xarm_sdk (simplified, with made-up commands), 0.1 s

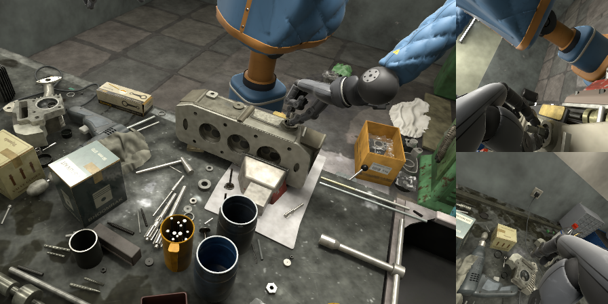R 523 79 367, 0 0 -100, 100 0 0, 96, tips 17 -13 122, 29 106 123, 6 107 125, -18 107 121. L 220 426 181, 40 -21 -89, 7 98 -20, 0, tips 17 -36 123, 25 -61 124, 6 -45 63, -14 -43 57. Camera 712 892 647, -42 -61 -68, -87 49 9
right.set_servo_cartesian([523.5, 79.3, 366.6, -179.9, 0.1, 90.0])
right.set_gripper_position(850)
right.move_thumb(16.8, -12.7, 121.9)
right.move_index(29.1, 106.0, 123.5)
right.move_middle(5.6, 107.0, 124.6)
right.move_ring(-18.0, 106.8, 121.1)
left.set_servo_cartesian([220.2, 426.4, 180.7, -167.3, 23.8, -178.8])
left.set_gripper_position(3)
left.move_thumb(16.7, -36.0, 122.5)
left.move_index(24.7, -60.7, 124.3)
left.move_middle(5.6, -45.1, 63.5)
left.move_ring(-13.6, -43.0, 56.6)

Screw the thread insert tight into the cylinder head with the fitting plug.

right.set_servo_cartesian([524.0, 79.3, 366.2, -179.9, 0.1, 90.0])
left.set_servo_cartesian([220.4, 424.9, 180.2, -167.0, 23.9, -192.6])
left.set_gripper_position(0)
left.move_thumb(21.7, -69.5, 105.8)
left.move_index(21.7, -28.3, 105.2)
left.move_middle(5.6, -45.1, 63.3)
left.move_ring(-13.4, -42.4, 56.3)
